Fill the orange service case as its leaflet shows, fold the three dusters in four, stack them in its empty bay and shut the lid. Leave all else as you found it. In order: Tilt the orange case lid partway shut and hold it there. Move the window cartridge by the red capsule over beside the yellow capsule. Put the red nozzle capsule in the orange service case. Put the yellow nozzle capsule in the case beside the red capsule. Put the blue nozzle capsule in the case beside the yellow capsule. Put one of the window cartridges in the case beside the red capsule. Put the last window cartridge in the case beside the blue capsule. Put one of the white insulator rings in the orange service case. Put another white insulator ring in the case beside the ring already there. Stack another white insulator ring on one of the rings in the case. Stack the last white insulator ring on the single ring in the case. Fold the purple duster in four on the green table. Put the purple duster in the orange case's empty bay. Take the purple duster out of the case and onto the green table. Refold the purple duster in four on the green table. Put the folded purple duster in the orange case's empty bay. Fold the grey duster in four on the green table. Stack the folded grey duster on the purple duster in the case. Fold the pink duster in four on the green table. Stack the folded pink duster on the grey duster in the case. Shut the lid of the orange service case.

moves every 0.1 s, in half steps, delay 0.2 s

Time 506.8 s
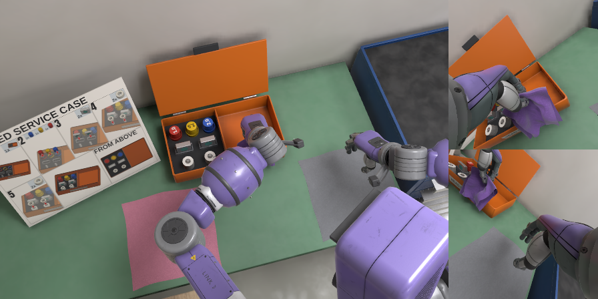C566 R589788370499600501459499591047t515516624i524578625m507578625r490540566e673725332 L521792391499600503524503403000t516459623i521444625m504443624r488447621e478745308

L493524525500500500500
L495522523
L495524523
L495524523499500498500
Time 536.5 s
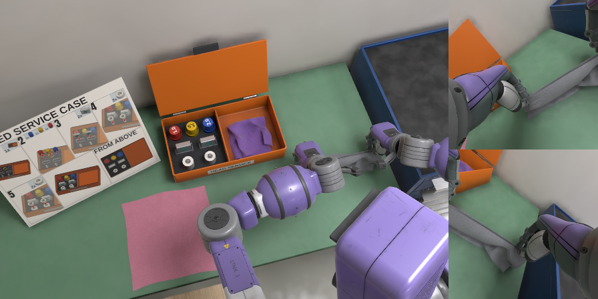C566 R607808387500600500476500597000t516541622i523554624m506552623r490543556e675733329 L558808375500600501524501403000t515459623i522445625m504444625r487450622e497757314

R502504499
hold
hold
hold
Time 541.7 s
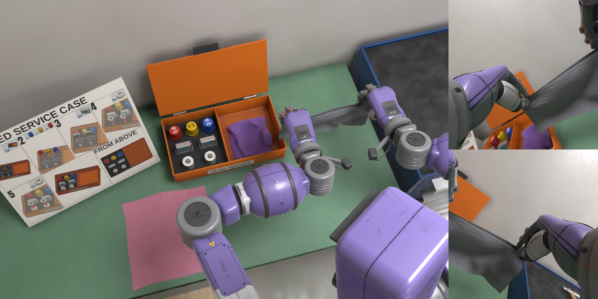C566 R589768403487582555480443580000t516541622i523554624m506552623r490543556e671730334 L541771391486582556520557420000t515459623i522445625m504444625r487450622e484742313

R431504500 L431502500e450494464
R431504500 L428504499e452496463
R431504500 L428504499e453496462
R433504499 L431502500e458494461
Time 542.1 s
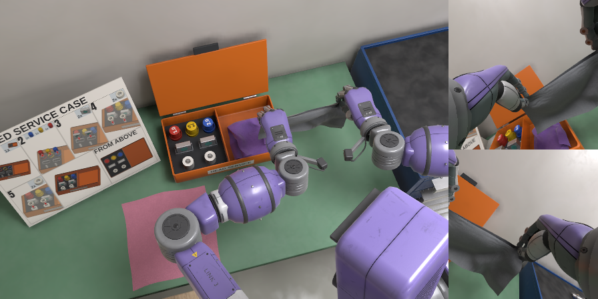C566 R574769403487582555480443580000t516541622i523554624m506552623r490543556e660731345 L527771391486582556519557420000t515459623i522445625m504444625r487450622e473741306

R434504497 L433502499e462494461
R432506497 L430504498e461496459
R432506497 L431506495e463496458
R432508494 L431508492e466496458
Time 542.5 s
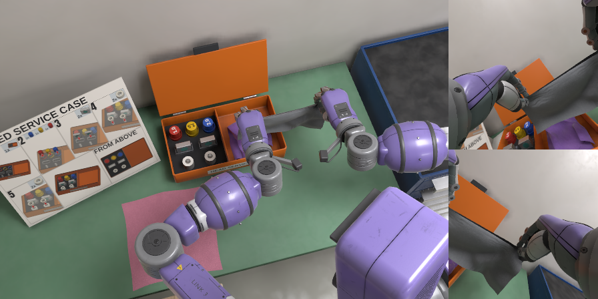C566 R560770403487582555480443580000t516541622i523554624m506552623r490543556e647733353 L512772391486582556519557420000t515459623i522445625m504444625r487450622e464739297

R435506492 L431506492e469494456
R433510489 L430510491e470498455
R433506489 L431508490e473498455
R436510489 L433512489e474498457
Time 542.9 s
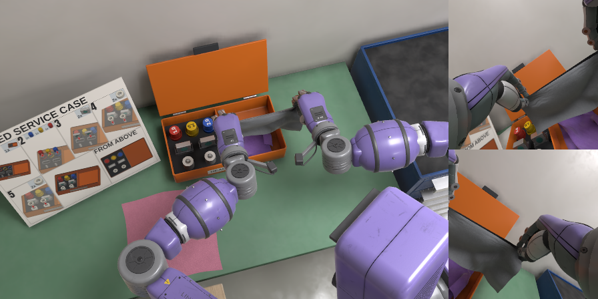C566 R546771401487582555480443580000t516541622i523554624m506552623r490543556e632734358 L498773390486582556519557420000t515459623i522445625m504444625r487450622e457739288

R439510489 L436510489e478498459
R461520491 L460518489e486506473
R489528491 L485526489e495512486
R504536492 L502534489
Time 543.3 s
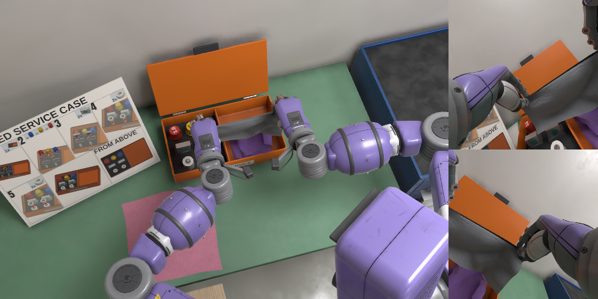C566 R534774399487582555480443580000t516541622i523554624m506552623r490543556e620737360 L486776387486582556520557421000t515459623i522445625m504444625r487450622e453739280

R505530489 L504528488
R506534484 L503530480
R505528479 L504524475
R507522475 L505518472
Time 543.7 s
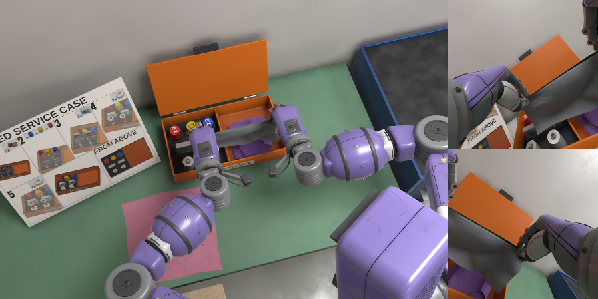C566 R534781397487582555480443580000t516541622i523554624m506552623r490543556e620741359 L486783384486582556519557420000t515459623i522445625m504444625r487450622e453742278

R508520473 L508518473
R508520473e502508499 L508518473
R508520473 L506518471
R509518471 L506516471497500500500
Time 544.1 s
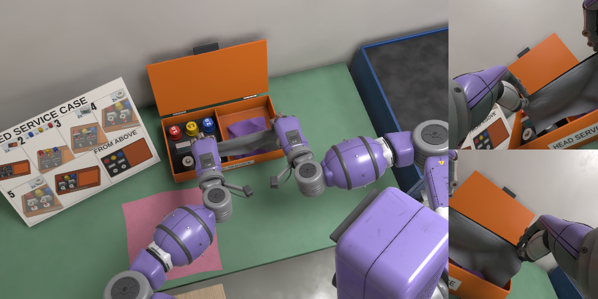C566 R536786391487582555480443580000t516541622i523554624m506552623r490543556e620744359 L488787379486582556520557420000t515459623i522445625m504444625r487450622e452745275

R508518470497500500500 L506516471e496500488
R509518471 L506518471497500500500
R508518473497500500500 L506518474497500500500
R509520474496500498500 L506520474494500499500
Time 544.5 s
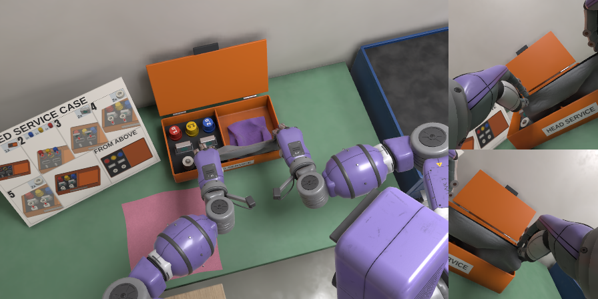C566 R537789385487583554480444580000t516541622i523554624m506552623r490543556e620747358 L489790372487583555520556420000t515459623i522445625m504444625r487450622e451746271

R509522474493500497500 L507520475494500499500
R509522474493500497500e499508498 L507522475494500499500
R509522474494500499500e499506498 L507522475493500497500
R507522475494500499500 L507522475493500497500
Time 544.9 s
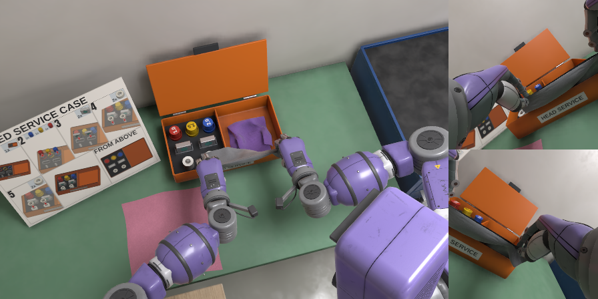C566 R539794379488585551479448583000t516541622i523554624m506552623r490543556e620749357 L491795366487585551520553417000t515459623i522445625m504444625r487450622e451747269

R508524477493500497500 L508522477493500497500
R509526479492500499500 L509526479492500499500
R511524480492500499500 L508524480493500500500
R506514488 L505514489
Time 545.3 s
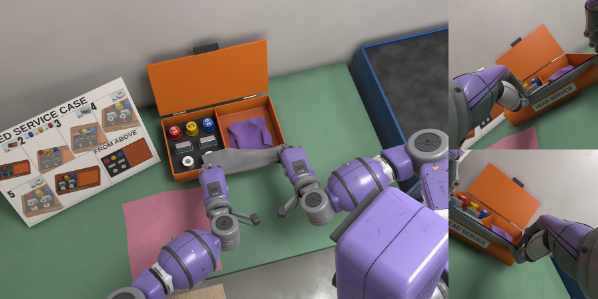C566 R540799374488587547479451585000t516541622i523554624m506552623r490543556e620752357 L493799362489587547521548415000t515459623i522445625m504444625r487450622e450749267

L499506496
R500500500 L500502500499500498500
L500500500
hold
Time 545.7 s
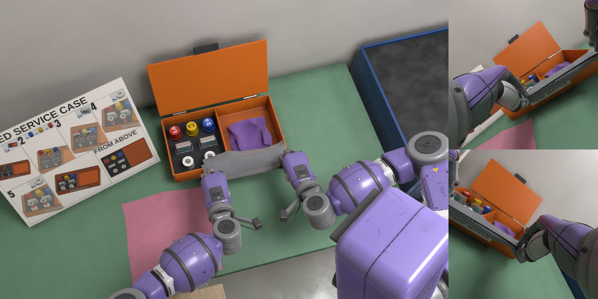C566 R541801372489588545478453586000t516541622i523554624m506552623r490543556e621753356 L493802360489588546521547414000t515459623i522445625m504444625r487450622e451749267

hold
R502512496496500498500 L500512497497500500500
R504522492493500497500 L503522493492500499500e502498506
R506528491492500499500 L503528490490500497500e502500506
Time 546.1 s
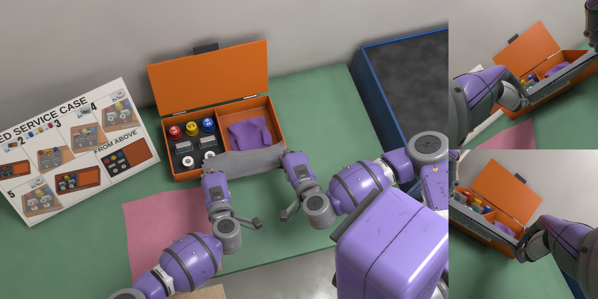C566 R541802372489589545478454586000t516541622i523554624m506552623r490543556e621753356 L493802360489589545521546414000t515459623i522445625m504444625r487450622e451749267

R506528491492500499500 L504526492492500499500e502502506
R507530490490500497500 L506530488490500497500
R505526489490500497500 L505524489490500497500
R506524488489500498500 L505526487489500498500
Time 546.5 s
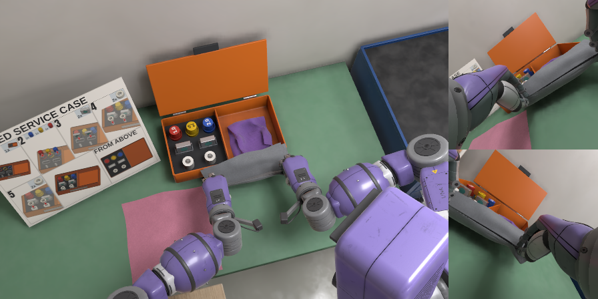C566 R543808370491592539478460589000t516541622i523554624m506552623r490543556e621755355 L495808358491592539522540411000t515459623i522445625m504444625r487450622e451750268

R508524487489500498500e504502499 L507524485489500498500
R510524483490500497500 L508522484490500497500
R510522483490500497500 L507520483490500497500
R511518480490500497500 L508518480492500499500
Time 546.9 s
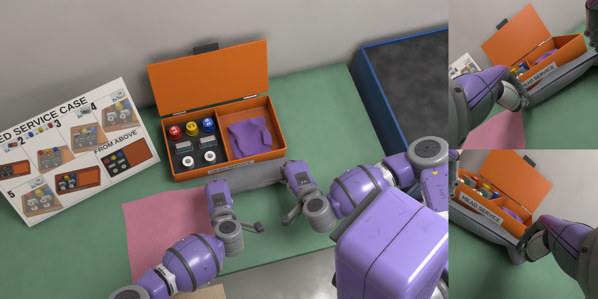C566 R544813367492594532477467592000t516541622i523554624m506552623r490543556e622757355 L496813355492595532523532408000t515459623i522445625m504444625r487450622e452751269

R509514479492500499500 L509514479492500499500
R512510475493500497500 L510510476
R512508472 L510506473497500500500
R510504473497500500500 L509504471497500500500e497498492
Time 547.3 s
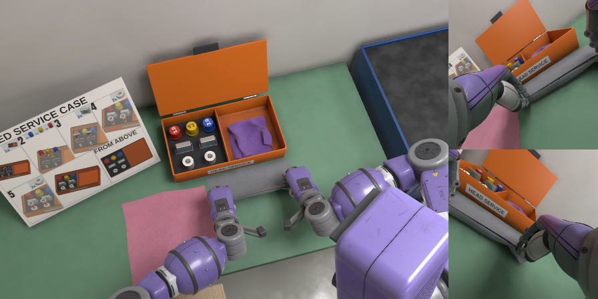C566 R546816362494596526476473593000t516541622i523554624m506552623r490543556e623759354 L498816350494596527523527407000t515459623i522445625m504444625r487450622e452752268

R510504473497500500500e502502499 L510504473497500500500
R512504472497500500500 L510504473497500500500
R512504475497500500500 L510504473496500498500
R507502483
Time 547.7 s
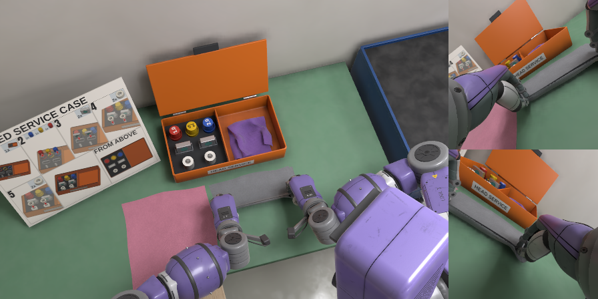C566 R548817356494597524476475594000t516541622i523554624m506552623r490543556e624760353 L500817344494597525523526406000t515459623i522445625m504444625r487450622e451752266

R504500495499500498500 L501500494
hold
hold
Ri499493498
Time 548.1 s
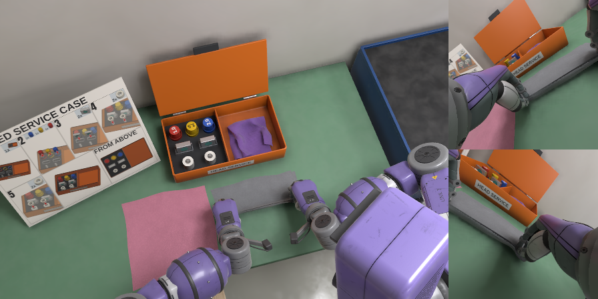C566 R549817354495597523476476594000t516541622i523554624m506552623r490543556e624761352 L501818342495597524523524406000t515459623i522445625m504444625r487450622e451752265

Rt500505498i499498499m500501499r500499502 Lt501494498i499504498m501501499r500495500
Rt499494501i500507501m500509501r500498506 Lt500505500i499495500m500494500r500489500
Rt499486502i500513501m500514502r500497507 Lt500513501i499489500m500489500r500486500
Rt499484502i500513501m500513502r500499506 Lt499515501i500488500m500489500r501491499
Rt499489501i500508500r500500505 Lt499511501m500493500r500491500
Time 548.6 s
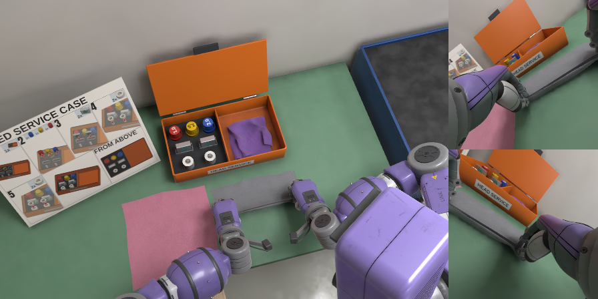C566 R549818354495597523476476594008t516537623i523560625m506560624r490540561e624761353 L501818342494597524523524406008t516463623i521441625m504439625r487441622e451752265

Rt500496500 Lm500498500
hold
hold
R499500498 L502500499
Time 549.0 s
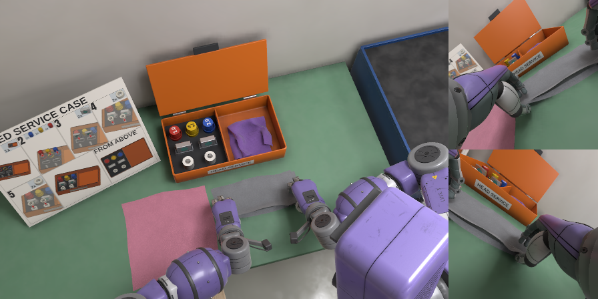C566 R549817354495597523476476594026t515526624i523568625m506567625r490540566e624760353 L501818342494597524523524406027t515474624i521432625m504433625r487432622e451752265

hold
R500500497 L502500496
R501500494 L501500494
R503500493 L500500493
R501498492 L501498492
R503494490 L503494490
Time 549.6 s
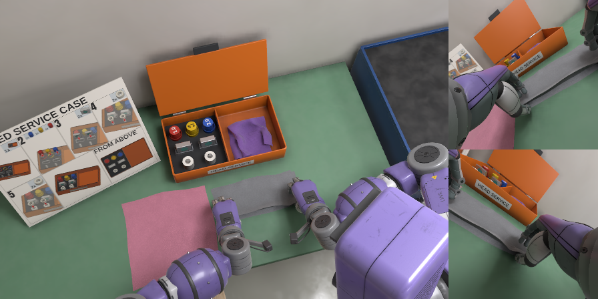C566 R550817353495597523476476594026t515526624i523568625m506567625r490540566e624761352 L501818341495597524523524406027t515474624i521432625m504433625r487432622e451752264

R502490489 L505490489
R503486490 L503486490
R503484490 L501484492
R501488494 L501488494
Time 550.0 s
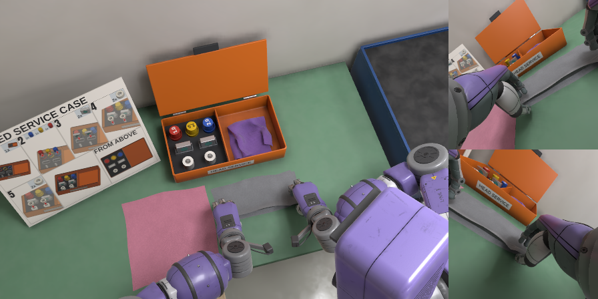C566 R550816351495597523476476594026t515526624i523568625m506567625r490540566e624761352 L502816339495597524523524406027t515474624i521432625m504433625r487432622e450752263

hold
hold
R500500500
R500498500t500497500i500503500m500504500 L500496500t500503500i500497500m500496500r500496500
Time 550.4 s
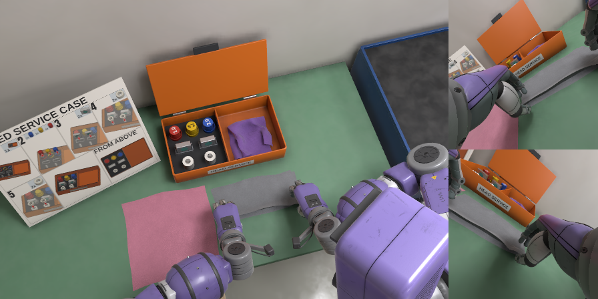C566 R550814350495597523476476594026t515526624i523568625m506567625r490540566e623761352 L502814338495597524523524406027t515474624i521432625m504433625r487432622e450751262

R504488502497500500500t500491500i500509500m500509500e502486506 L503472500496506501500t500509500i500491500m500490500r500491500
R505476504494500499500t500491500i500509500m500509500 L504450502490514500500t500514500i500486500m500486500r500488500
R506470505494500499500 L507448507489522498500m500489500r500489500
R506470505494500499500 L510460510490526500500
R510472507496500498500 L511474512493528500500e492464503
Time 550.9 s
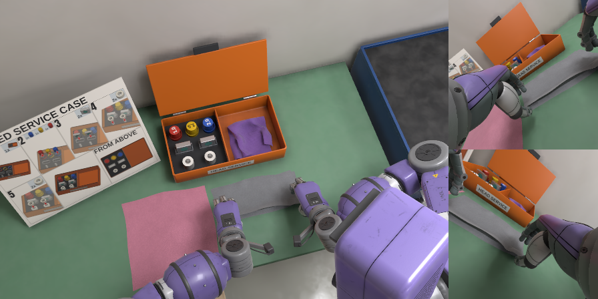C566 R551811350495598521476479595043t515518624i523576625m506576625r490540566e625758354 L503807338496598520517520403048t515484624i521421625m504421625r487422622e448745262

R513472511494500499500 L512482514493532500500
R514474510494500499500 L514490512496532501500
R515474511494498499500 L515492514496532501500
R518478512496498498500 L514496512496532501500
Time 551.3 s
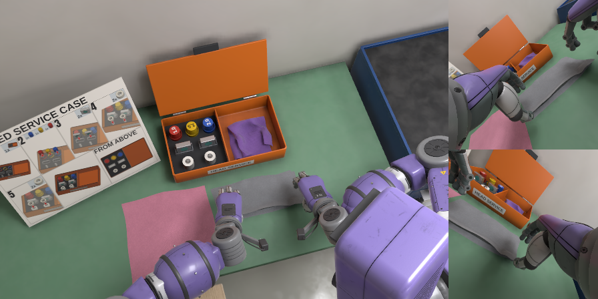C566 R554804352496598517476483595045t515517624i523577625m506577625r490540566e629754355 L506802341500599515492515401056t515489624i521418625m504418625r487417622e447739263

R520482515496498498500 L514496512496532501500
R522484514496498498500e530474498 L515496514496532501500
R523484515496500498500 L515494514496532501500
R523484515494500499500 L515494514496532501500
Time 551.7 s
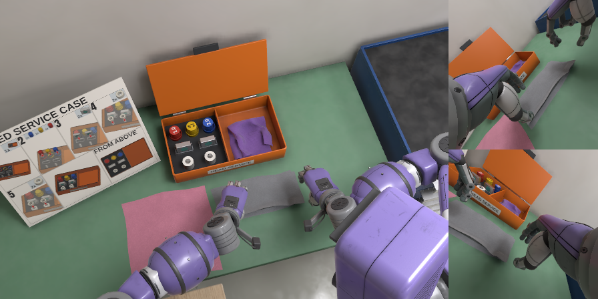C566 R557800354497599514474486596045t515517624i523577625m506577625r490540566e635749354 L508801343502599512472512405056t515489624i521418625m504418625r487417622e447735266

R523484515494498499500 L515496514496530501500
R523484515 L515496514496532501500e509464533
R523486515497498500500 L514496512496532501500
R523486515496498498500 L512496514497532502500
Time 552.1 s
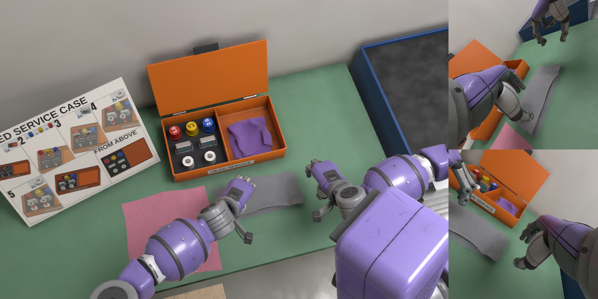C566 R562797357497599511473489596045t515517624i523577625m506577625r490540566e642745353 L512800346503600508451508413056t515489624i521418625m504418625r487417622e449729271

R523486515494498499500 L515498514497532502500
R523484515 L515500514497530502500
R524484517497498500500 L514500512497532502500
R524486517496498498500 L514502512498532501500
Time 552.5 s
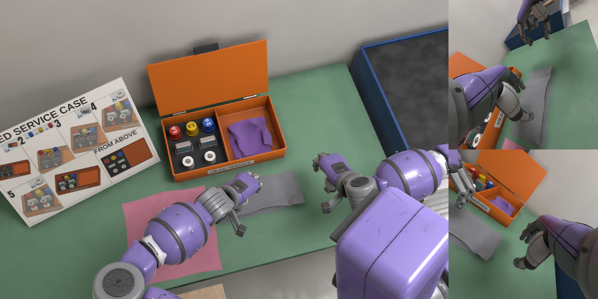C566 R567794360498600508472492596045t515517624i523577625m506577625r490540566e650741350 L515800348503600505432505427056t515489624i521418625m504418625r487417622e452723279

R523488518496498498500 L514504512498532501500
R523488518496498498500 L514504512498532501500
R523488518496498498500 L515504514498534501500
R521488519496498501500 L515504514500532503500e518516532
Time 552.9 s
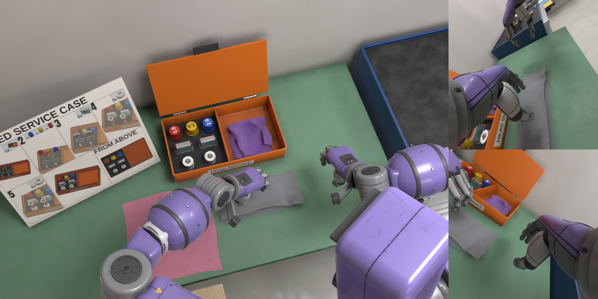C566 R572791364499600505470495595045t515517624i523577625m506577625r490540566e656738347 L517800351503600502417503444056t515489624i521418625m504418625r487417622e454726284

R521490522497496500500e526482484 L514506512500532503500e520512532
R522490524497496500500 L514504512500532503500
R518492522497498500500 L514504512498528501500
R512496514497498500500 L510502507498518501500
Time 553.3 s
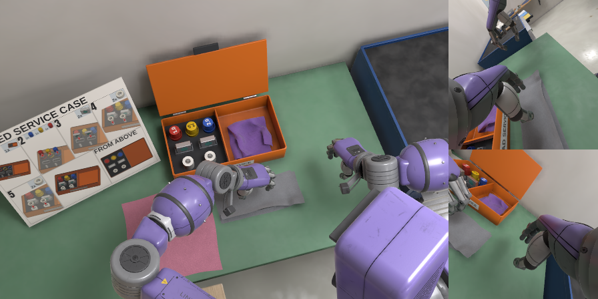C566 R577789368500600503468497595045t515517624i523577625m506577625r490540566e661734343 L521801354501600501406502466056t515489624i521418625m504418625r487417622e458730291

hold
hold
hold
hold
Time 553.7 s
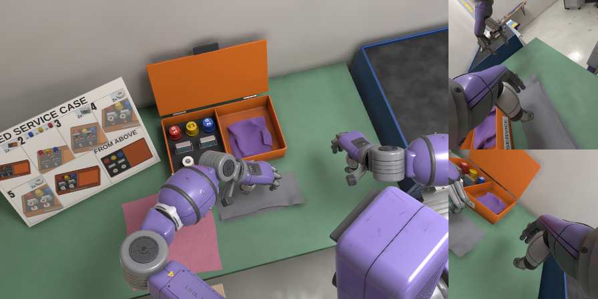C566 R579788370500600501467499594045t515517624i523577625m506577625r490540566e663733342 L522802355501600500403501476056t515489624i521418625m504418625r487417622e460731293

hold
L498518501
L498536501
L501544502
L501542502
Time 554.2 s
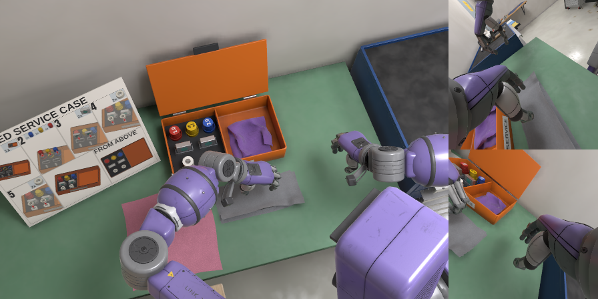C566 R579788370500600501467499594045t515517624i523577625m506577625r490540566e663733342 L522804355501600500403501476056t515489624i521418625m504418625r487417622e460734293

L501542502
L500540503e507518507
L498530501
L500524500
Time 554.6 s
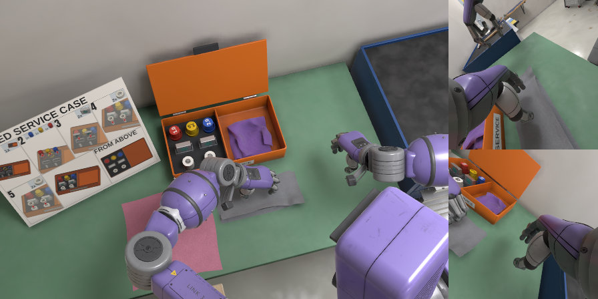C566 R579788370500600501467499594045t515517624i523577625m506577625r490540566e663734342 L522814356501600500403501476056t515489624i521418625m504418625r487417622e462739295

L500520500
L500520500
L500514500
L500508500
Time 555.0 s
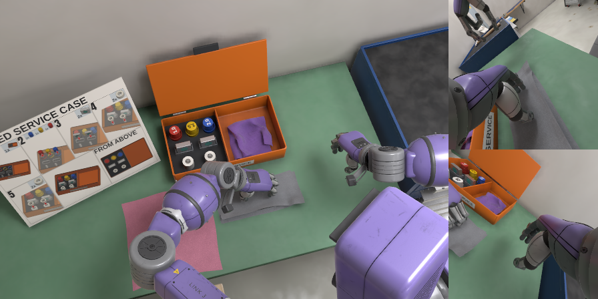C566 R579788370500600501467499594045t515517624i523577625m506577625r490540566e663734342 L522819356501600500403501476056t515489624i521418625m504418625r487417622e463741295

L500506500
L500506500
hold
hold
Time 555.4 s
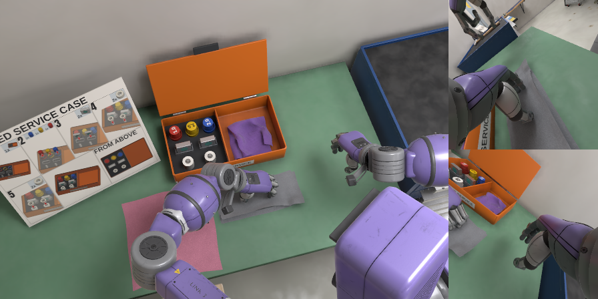C566 R579788370500600501467499594045t515517624i523577625m506577625r490540566e663734342 L522820356501600500403501476056t515489624i521418625m504418625r487417622e463742295

hold
Lt500496500i500503500m500502500r500503500
Lt500494500i500505500m500505500r500505500
hold
Lt500495500i500505500m500505500r500505500
Lt500495500i500505500m500504500r500505500
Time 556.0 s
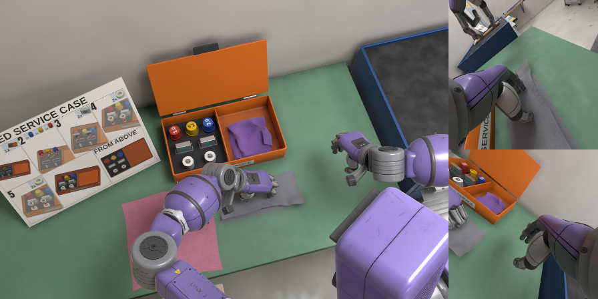C566 R579788370500600501467499594045t515517624i523577625m506577625r490540566e663734342 L522820356501600500403501476049t515486624i521422625m504422625r487422622e463742295

Lm500504500
Lt500496500
Lt500495500
hold
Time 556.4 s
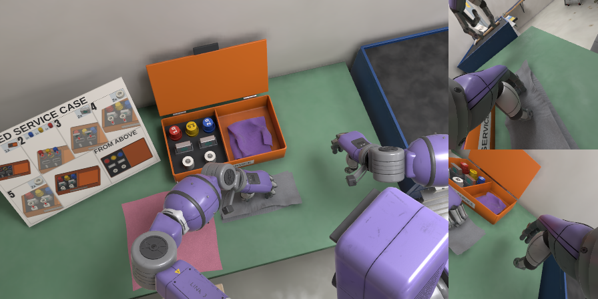C566 R579788370500600501467499594045t515517624i523577625m506577625r490540566e663734342 L522820356500600500403500476043t515484624i521426625m504426625r487426622e463742295

Lt501497500i500501500r500505500
Lt501493499i500504500m500502500
Lt501490499i500505500m500503500
Li500505500m500503500r500502500
Lt501493499i500505499m500503499r500503500
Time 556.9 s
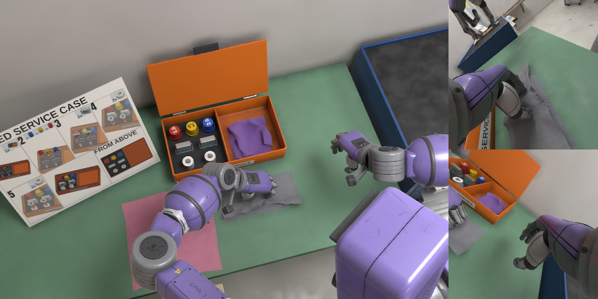C566 R579788370500600501467499594045t515517624i523577625m506577625r490540566e663734342 L522820356500600500403500476037t515480624i521428625m504427625r487431622e463742295

Lt500498500m500503500r500504500
Lt500501500i500502500r500504500
Lt500503501
Lr500502500
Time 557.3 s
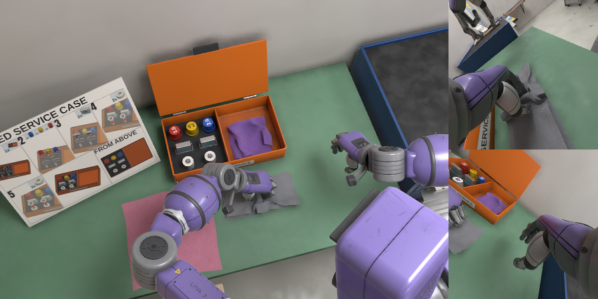C566 R579788370500600501467499594045t515517624i523577625m506577625r490540566e663734342 L522820356501600500403501476025t516472623i521433624m504431624r487434622e463742295

hold
Lt500501500i500501500m500501500
Lt500496500i500503500m500503500r500501500
Lt500494499i500504499
Lt500494499i500504499m500503500r500501500
Lt500494499i500504500m500503500r500502500
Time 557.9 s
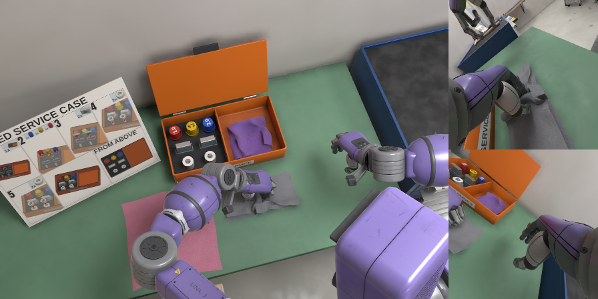C566 R579788370500600501467499594045t515517624i523577625m506577625r490540566e663734342 L522820356501600500403501476022t515472623i521435625m504434625r487437622e463742295

Li500503500
Li500503500m500502500r500502500
Lt500497500i500503500m500503500r500503500
Lt500497500i500503500
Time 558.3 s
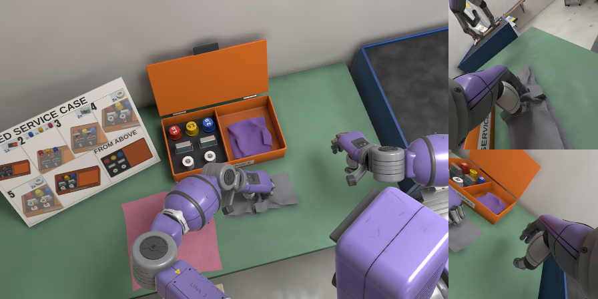C566 R579788370500600501467499594045t515517624i523577625m506577625r490540566e663734342 L522820356501600500403501476013t515466622i521439624m504437625r487439622e463742295

Lt500496500m500503500r500503500
Lt500496499i500504499m500503499
Lt500495499r500503500
Li500503499m500503500
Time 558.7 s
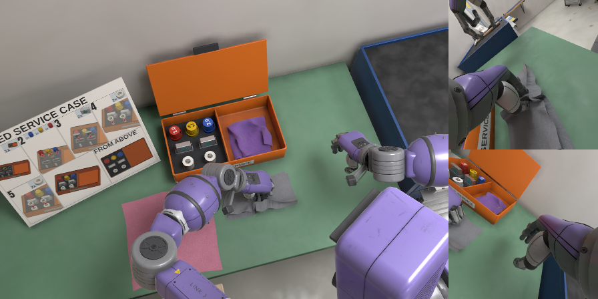C566 R579788370500600501467499594045t515517624i523577625m506577625r490540566e663734342 L522820356501600500403501476009t515464623i521441624m504440625r487442622e463742295

hold
Li500502500r500501500
Lt500497499i500502500m500502500r500501500
Li500503500r500502500
Lt501496499
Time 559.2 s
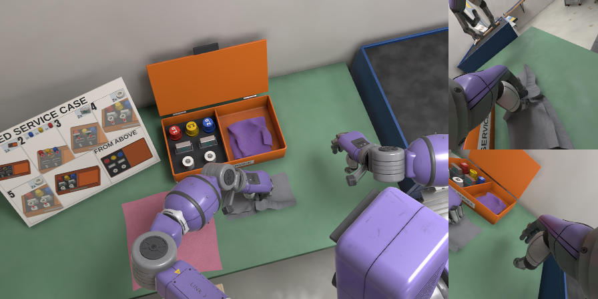C566 R579788370500600501467499594045t515517624i523577625m506577625r490540566e663734342 L522820356501600500403501476003t515462622i521444624m504443625r487446622e463742295

hold
Lt501496499m500502499r500501500
Lt501493498i499504499m500503499
Lt501486495i499508497m500505498
Lt502485494i499509496m500505498r500501500
Lt502485494
Li500509497m501505499
hold
Lr500501500
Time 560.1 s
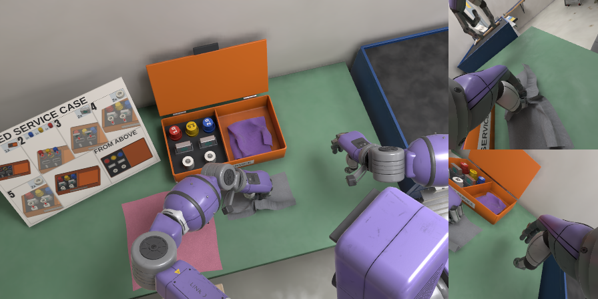C566 R579788370500600501467499594045t515517624i523577625m506577625r490540566e663734342 L522820356501600500403501476000t516459622i521445624m504444624r487448622e463742295

Lt502485495i499510497m500505498
Li499510496r500502500
Lt502484494m500506498
Li499511496r500502500
hold
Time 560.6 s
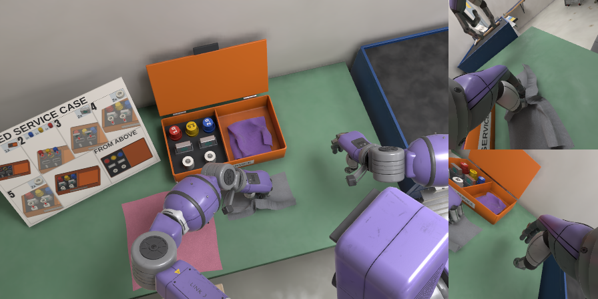C566 R579788370500600501467499594045t515517624i523577625m506577625r490540566e663734342 L522820356501600500403501476000t516459623i521446625m504445625r487450622e463742295

Lm500506497
L499504498t502483493
L499494498i499511495m500506497
L499484498r500501500
L500476500
L502472499i498512495
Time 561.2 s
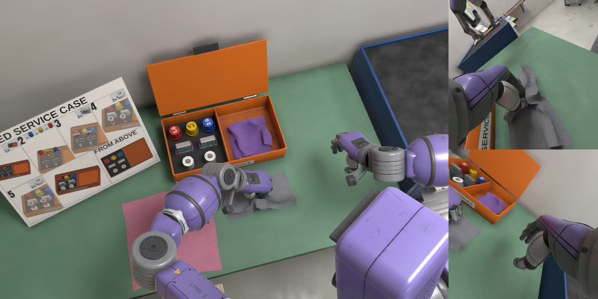C566 R579788370500600501467499594045t515517624i523577625m506577625r490540566e663734342 L522819356501600500403501476000t516459623i522446625m504448624r487451622e463741295

L500472500
L500474500e497480500
L500474500e497480500
L500476500e497482500
